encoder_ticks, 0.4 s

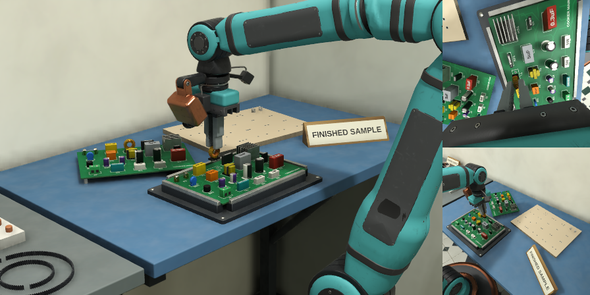R joints -2 -24 128 0 76 -83, 406 14 90, 0 0 -100, -100 9 0, 12. Base. Camera -585 1161 601, 61 -72 -33, -77 -64 -1
2022,1777,3502,2049,2911,1109,12,0,0,2048

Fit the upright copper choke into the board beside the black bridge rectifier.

2021,1781,3524,2049,2885,1110,9,0,0,2048
